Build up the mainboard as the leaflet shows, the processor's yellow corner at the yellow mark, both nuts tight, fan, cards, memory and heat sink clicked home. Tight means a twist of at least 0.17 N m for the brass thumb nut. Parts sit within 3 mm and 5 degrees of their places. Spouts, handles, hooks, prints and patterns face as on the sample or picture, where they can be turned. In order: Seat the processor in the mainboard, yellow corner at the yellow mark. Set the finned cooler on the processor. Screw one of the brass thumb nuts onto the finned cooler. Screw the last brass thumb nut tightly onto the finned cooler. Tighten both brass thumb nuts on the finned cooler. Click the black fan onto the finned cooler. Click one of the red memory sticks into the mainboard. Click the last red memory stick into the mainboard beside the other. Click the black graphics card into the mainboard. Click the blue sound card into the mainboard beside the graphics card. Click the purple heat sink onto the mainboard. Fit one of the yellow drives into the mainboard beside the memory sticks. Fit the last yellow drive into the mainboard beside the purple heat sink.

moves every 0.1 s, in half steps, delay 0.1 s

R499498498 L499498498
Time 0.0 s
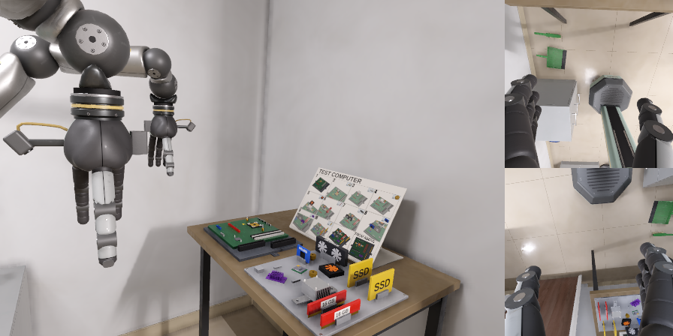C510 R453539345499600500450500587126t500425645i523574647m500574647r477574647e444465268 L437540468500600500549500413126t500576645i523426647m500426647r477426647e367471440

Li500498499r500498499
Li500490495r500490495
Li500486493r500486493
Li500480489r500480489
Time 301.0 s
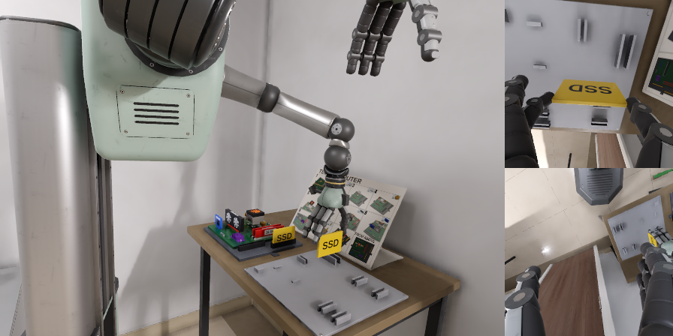C510 R552476368499600500479500598126t500425645i523574647m500574647r477574647e520402296 L560584472501600500585499553094t500559646i523419644m500447647r477415642e504483514

L411476552e416482552
L408476554e413480547
L409476553e406482542
L408476554e401484536
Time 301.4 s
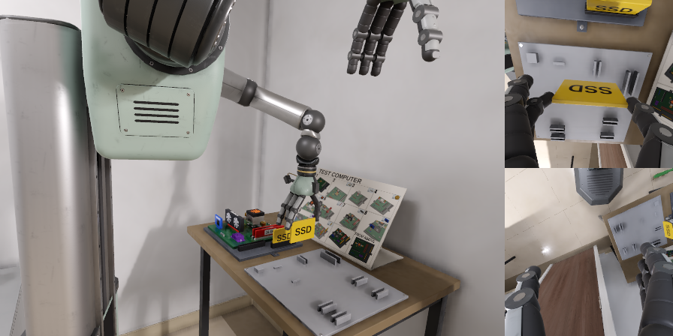C510 R552476367499600500479500598126t500425645i523574647m500574647r477574647e520402296 L540580483501600501585499553095t500559645i523422645m500447647r477421645e484479525

L408476554
L408486554
L409498553501498502500
L412520550
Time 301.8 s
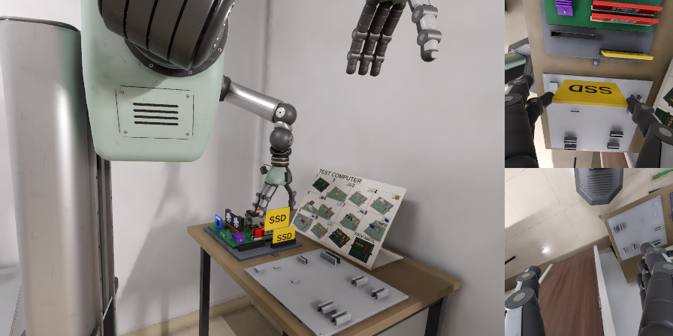C510 R552475368499600500479500598126t500425645i523574647m500574647r477574647e520402296 L520576495501600501585499553095t500559645i523422645m500447647r477421645e459476530

L425542543
L446564532
L469574516
L486562505
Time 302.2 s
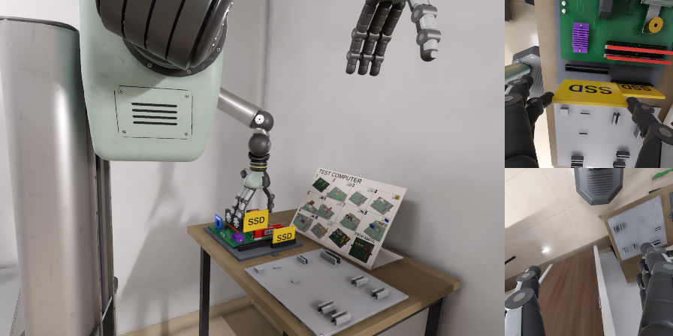C510 R551475368499600500479500598126t500425645i523574647m500574647r477574647e521402296 L506587504500600501584500554095t500559645i523422645m500447647r477421645e450478530

L496538501
L499516498
hold
hold
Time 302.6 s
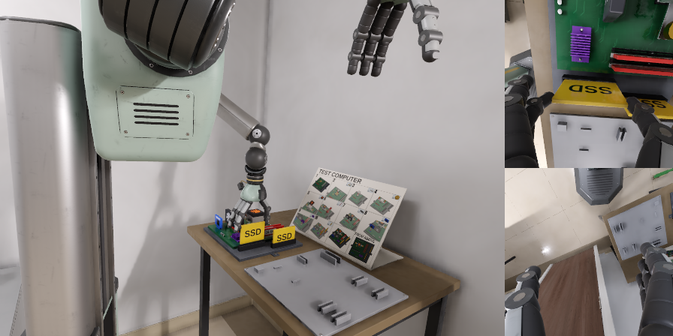C510 R552476368499600500479500598126t500425645i523574647m500574647r477574647e520402296 L505595505500600501584500554095t500559645i523422645m500447647r477421645e451479530

hold
hold
hold
L500498497
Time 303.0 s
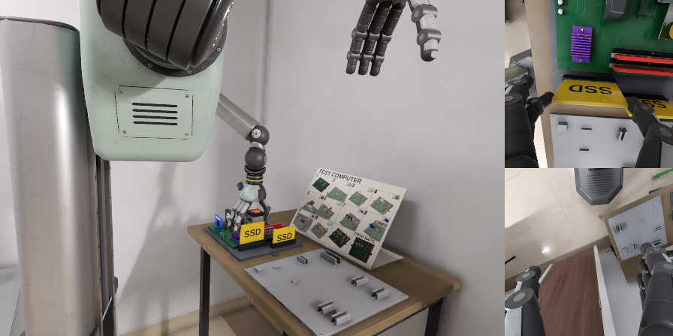C510 R552476368499600500479500598126t500425645i523574647m500574647r477574647e521402296 L505595505500600501584500554095t500559645i523422645m500447647r477421645e451479530

L502496496
L499496496
hold
hold
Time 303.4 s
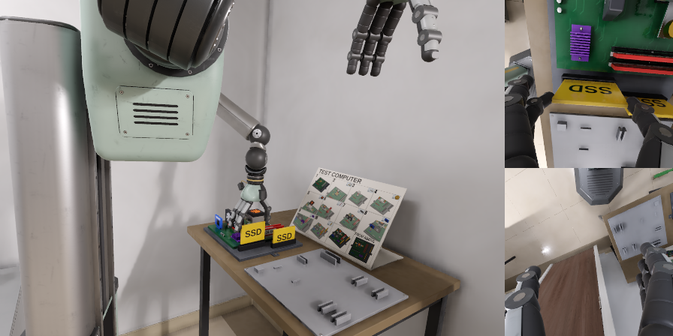C510 R552476368499600500479500598126t500425645i523574647m500574647r477574647e520402296 L505595504500600501584500554095t500559645i523422645m500447647r477421645e452479530

L499498498
hold
L496500495
L496504495500502500500
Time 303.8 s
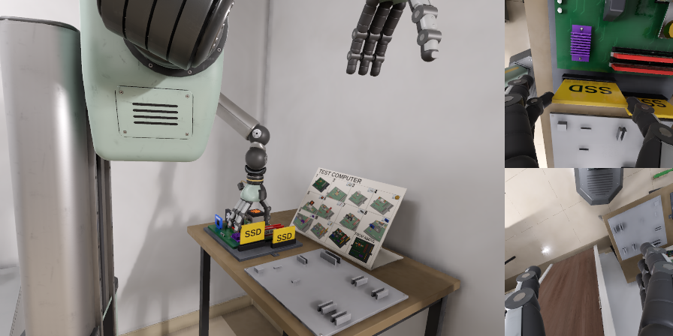C510 R552476368499600500479500598126t500425645i523574647m500574647r477574647e520402296 L505595504500600501584500554095t500559645i523422645m500447647r477421645e452479530

L498506497
L498506497
L498508497
L499508498
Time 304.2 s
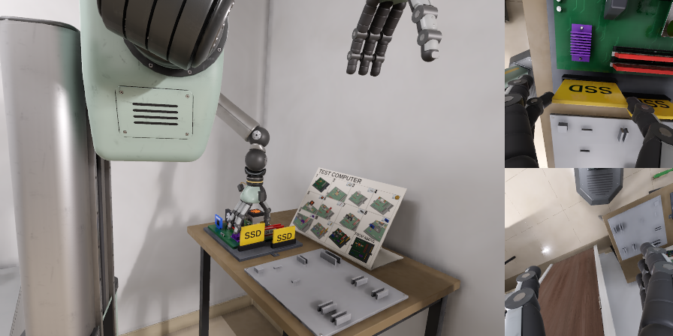C510 R552476368499600500479500598126t500425645i523574647m500574647r477574647e520402296 L505596504500600501585500553095t500559645i523422645m500447647r477421645e453480530

L499508498
L499508498
L499508498
L499508498
